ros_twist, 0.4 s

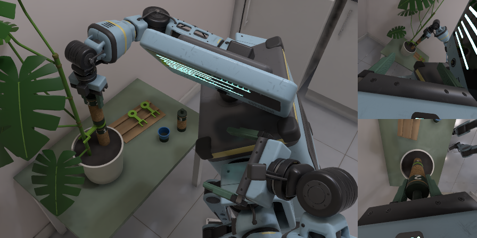R 565 -119 391, 0 0 -100, -96 27 0, 43. L 157 256 677, 71 -52 -47, -34 -84 41, 110. Base. Camera 224 615 1226, 4 -64 -77, -100 -8 2

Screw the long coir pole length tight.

right_twist: {linear: {x: -0.002, y: 0.002, z: 0.001}, angular: {x: 0.01, y: -0.01, z: -0.16}}
right_gripper: {position: 0.054}
left_twist: {linear: {x: 0.000, y: 0.000, z: 0.000}, angular: {x: 0.00, y: 0.00, z: 0.00}}
left_gripper: {position: 0.110}
cmd_vel: {linear: {x: 0.000, y: 0.000}, angular: {z: 0.000}}
